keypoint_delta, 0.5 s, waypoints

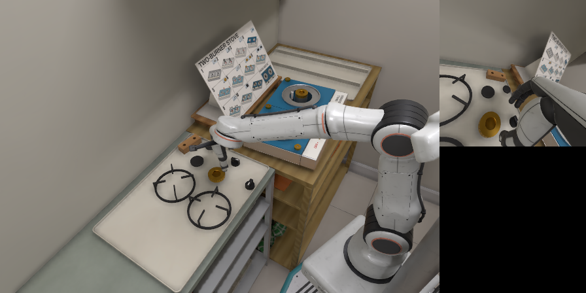R -63 853 788, 0 100 4, -17 -4 98, 72, tips 21 20 177, 34 113 178, 9 113 178, -14 57 93, -30 56 85. Base. Camera 942, -6 71 70, 100 8 0

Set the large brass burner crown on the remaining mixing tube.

R475528477500499497499501497t500500500i500500500r500500500l500500500
